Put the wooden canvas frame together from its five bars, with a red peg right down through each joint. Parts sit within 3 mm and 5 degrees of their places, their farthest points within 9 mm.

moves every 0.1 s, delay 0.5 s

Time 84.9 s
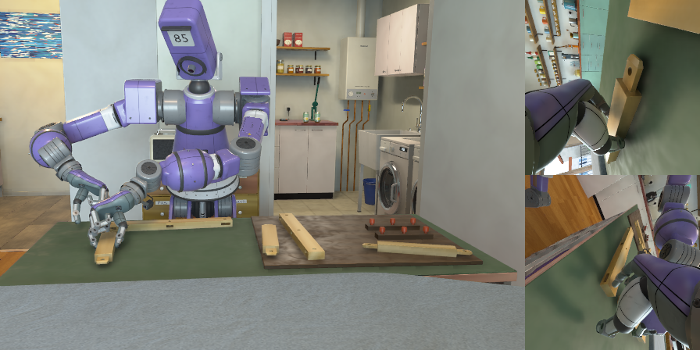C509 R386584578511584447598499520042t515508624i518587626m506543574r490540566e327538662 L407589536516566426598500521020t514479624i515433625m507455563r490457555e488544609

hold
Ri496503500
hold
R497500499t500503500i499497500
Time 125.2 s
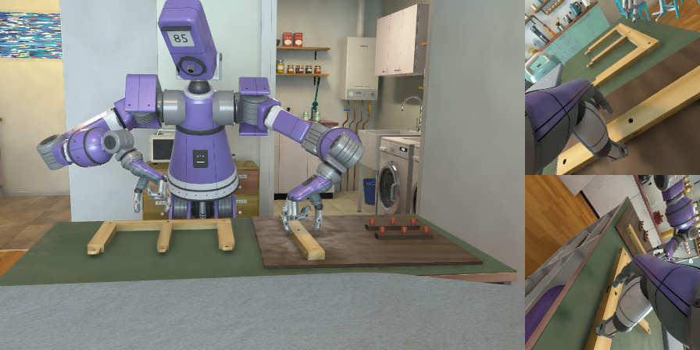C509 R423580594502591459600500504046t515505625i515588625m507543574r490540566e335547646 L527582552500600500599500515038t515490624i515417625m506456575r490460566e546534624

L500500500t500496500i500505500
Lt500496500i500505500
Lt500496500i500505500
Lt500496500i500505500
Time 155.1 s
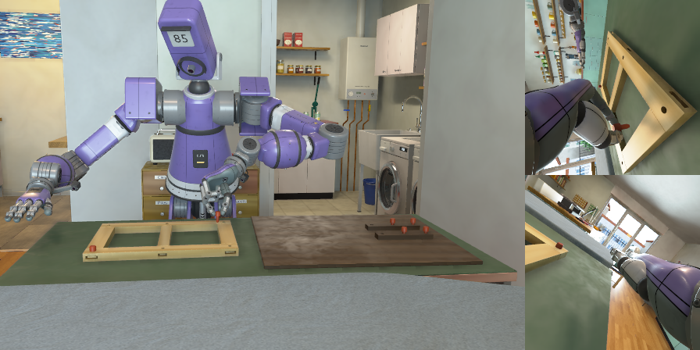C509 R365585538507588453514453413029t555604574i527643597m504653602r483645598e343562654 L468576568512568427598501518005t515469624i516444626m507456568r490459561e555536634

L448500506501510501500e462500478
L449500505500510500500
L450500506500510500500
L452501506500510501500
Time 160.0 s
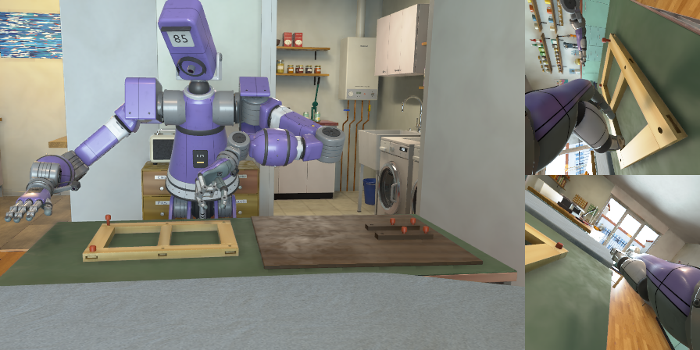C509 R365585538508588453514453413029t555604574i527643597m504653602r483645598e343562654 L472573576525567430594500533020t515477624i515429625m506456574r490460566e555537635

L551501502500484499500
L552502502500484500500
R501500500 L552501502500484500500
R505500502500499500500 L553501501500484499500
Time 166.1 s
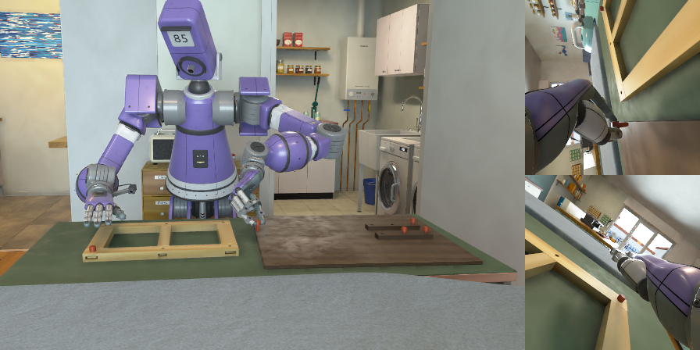C509 R409585530512588454522453415029t555604574i527643597m504653602r483645598e369575638 L496576545548564440579500562002t515465625i516439626m506456569r490459561e554535632

L452501484500514500500
L455501485499514500500
L462503487499515500500
L470505490500515500500
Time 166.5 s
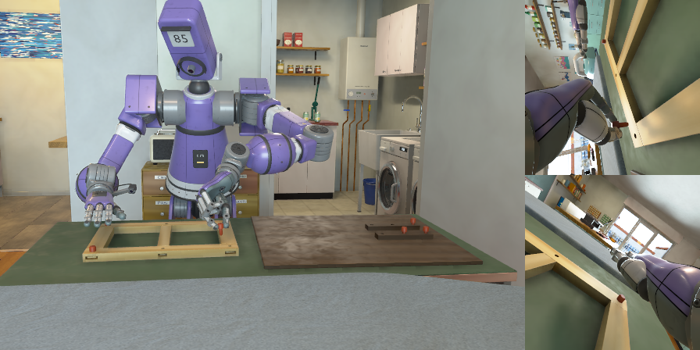C509 R409585530512588454522453415029t555604574i527643597m504653602r483645598e369575638 L471576536532564430591500541002t515465625i516439626m506456569r490459561e540535619

L479506494500515501500e487483490
L486505496500512501500e491483492
L493503497500508500500e494488495
Le497493497
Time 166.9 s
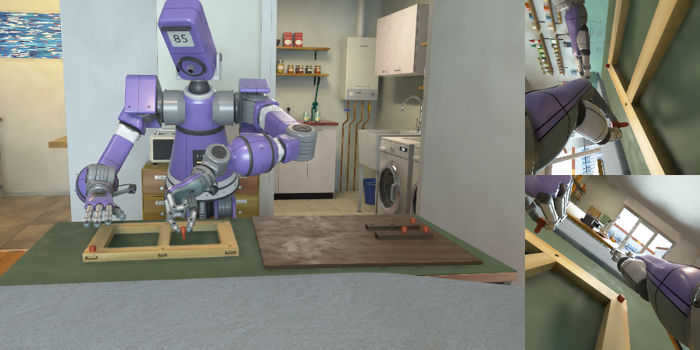C509 R409585530512588454522453415029t555604574i527643597m504653602r483645598e369575638 L453576530519563425597499524002t515465625i516439626m506456569r490459561e530534612

hold
L500501501
hold
L500501500
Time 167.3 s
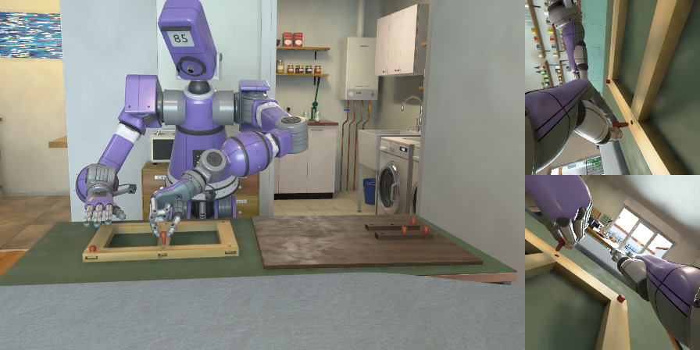C509 R409585530512588454522453415029t555604574i527643597m504653602r483645598e369575638 L444579527504563423600500505002t515465625i516439626m506456569r490459561e523528608

L501502499500501502500
L502504499501501504500
L503505499501500503500
L501504499500500502500
L500504499
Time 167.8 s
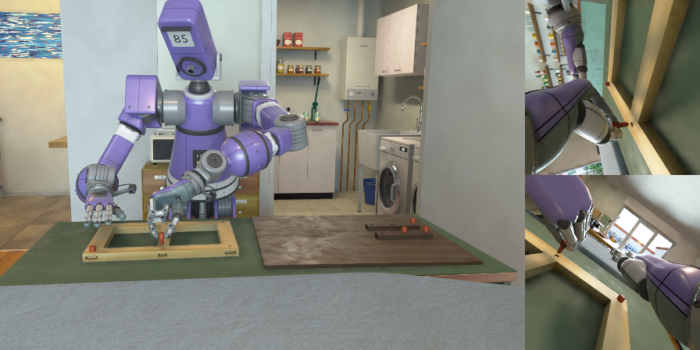C509 R409585530512588454522453415029t555604574i527643597m504653602r483645598e369575638 L443579527502563423600500503002t515465625i516439626m506456569r490459561e522526607

L500503500
hold
hold
L500502500t502496499i500504499
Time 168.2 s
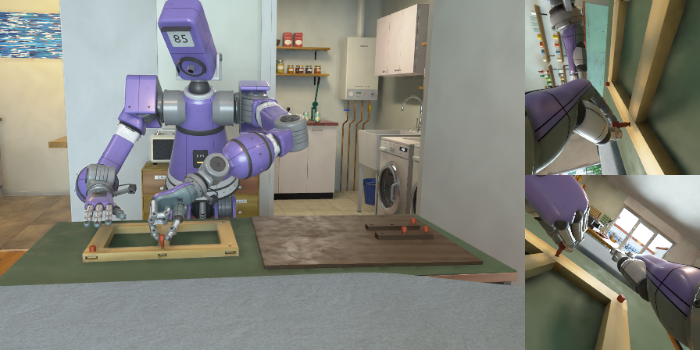C509 R409585530512588454522453415029t555604574i527643597m504653602r483645598e369575638 L444581526499564423600504502002t515465625i516439626m506456569r490459561e523527608

L500503500t501499500i500501500
Lt500501500i500499500
L501501500t500502500i500499500
L500496500t500502500i500498500
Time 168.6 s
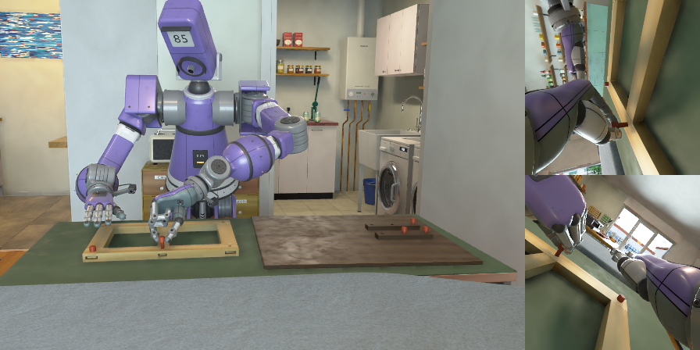C509 R409585530512588454522453415029t555604574i527643597m504653602r483645598e369575638 L444581526498564423600504502002t515465625i516439626m506456569r490459561e523528608

L501490500t500503500i500498500
L503481499500499500500t500507500i500495500m500500501r500500501
L509476500500497500500t500511500i499491500m500500502r500501503
L525483504501495500500t500508499i499494499m500501503r500501504
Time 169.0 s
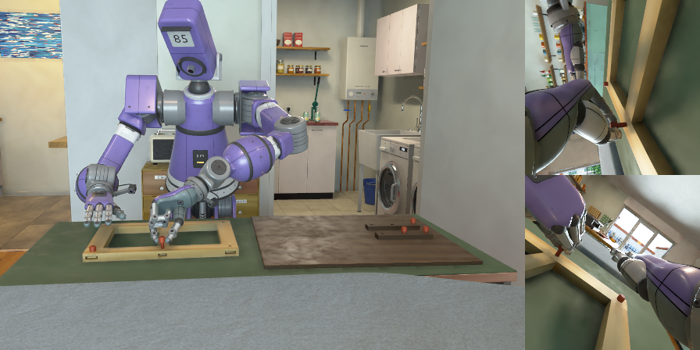C509 R409585530512588454522453415029t555604574i527643597m504653602r483645598e369575638 L444582526499564423600504502003t515465625i516438626m506456569r490459561e523528608

L542492508501494500500m500501503
L551498510500493500500m500500502
L552501511501493500500m500500502r500500501
L554502511501493499500
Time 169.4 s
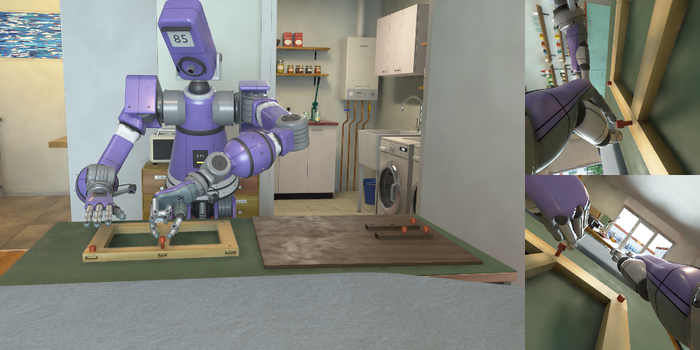C509 R409585530512588454522453415029t555604574i527643597m504653602r483645598e369575638 L445576526500564423600504503011t514471625i516434626m506456569r490459562e525524608

L553502511501493500500
L552501511501493500500
L553501511500493500500
L553501511500493500500
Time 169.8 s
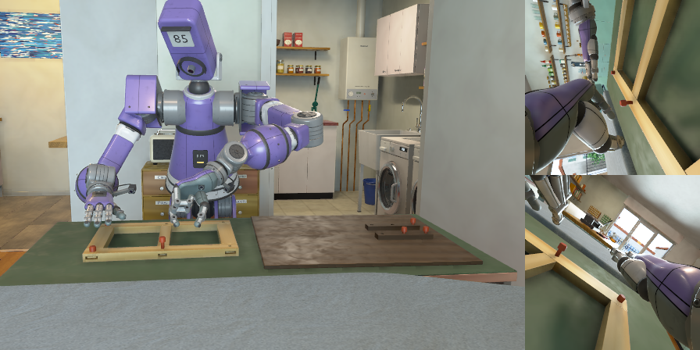C509 R409585530512588454522453415029t555604574i527643597m504653602r483645598e369575638 L463573530507564424599504512019t514477624i515429625m506457573r490460565e541525617

L551501511501493499500
L551501511501493499500e520488526
L553502511501493500500
L553501511501493500500
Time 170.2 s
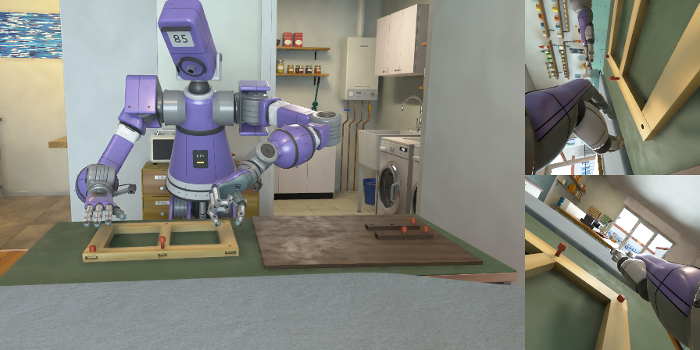C509 R409585530512588454522453415029t555604574i527643597m504653602r483645598e369575638 L484573534514565425598504521019t514477624i515429625m506457574r490460566e551524626

R501500499 L552501510501493499500
R505500497 L552501510501493499500
R512500493500499500500 L553501511501493500500
R523499488500497500500 L553502511501493500500
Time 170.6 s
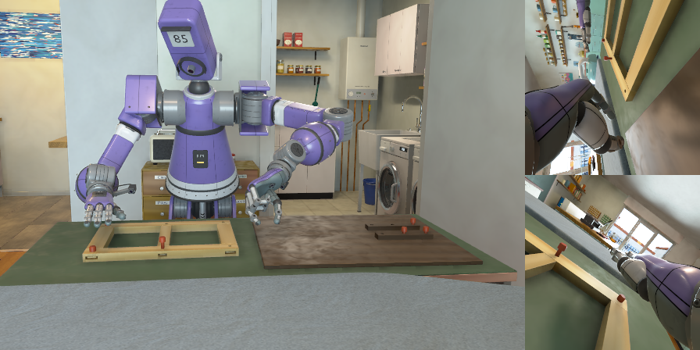C509 R409585530512588454522453415029t555604574i527643597m504653602r483645598e369575638 L510574540523565428594503533019t514477624i515429625m506457574r490460566e564520641

R533499482500496500500 L553502510500493500500
R540499478500495500500 L553501510500493499500
R543499477500494500500 L552501510501493499500
R545499476500494500500 L552501511501493500500
